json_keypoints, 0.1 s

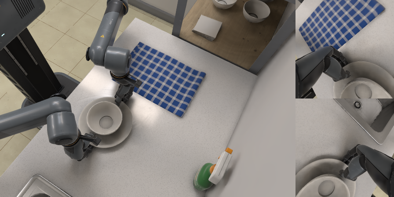R 572 -205 27, -3 63 -78, 3 -78 -63, 22, tips 17 27 123, 25 66 125, 6 65 124, -14 66 121. L 574 -18 26, -2 -62 -78, -2 -78 62, 19, tips 17 -28 124, 25 -65 125, 6 -63 124, -14 -66 121. Camera 836 -314 848, -20 39 -90, 86 51 4
{"right": {"points": [575.4, -280.0, 120.0, 571.4, -188.5, 39.7, 572.6, -220.9, 13.6], "thumb": [16.9, 27.1, 123.4], "index": [25.2, 65.8, 124.6], "middle": [5.6, 64.7, 124.0], "ring": [-14.3, 65.7, 121.0]}, "left": {"points": [575.7, 56.3, 119.7, 573.4, -33.7, 37.9, 574.3, -2.9, 13.5], "thumb": [17.0, -28.3, 123.9], "index": [25.2, -65.3, 124.6], "middle": [5.6, -63.2, 124.1], "ring": [-14.3, -66.1, 121.1]}}

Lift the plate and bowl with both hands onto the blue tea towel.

{"right": {"points": [575.5, -276.6, 115.6, 571.5, -187.4, 33.5, 572.5, -214.5, 11.5], "thumb": [16.9, 30.1, 123.4], "index": [25.2, 60.8, 124.6], "middle": [5.6, 60.7, 124.0], "ring": [-14.3, 60.7, 121.0]}, "left": {"points": [575.8, 52.6, 115.0, 573.8, -34.7, 31.3, 574.5, -10.6, 11.9], "thumb": [17.0, -33.3, 123.9], "index": [25.2, -60.3, 124.6], "middle": [5.6, -59.2, 125.1], "ring": [-14.3, -61.1, 121.1]}}
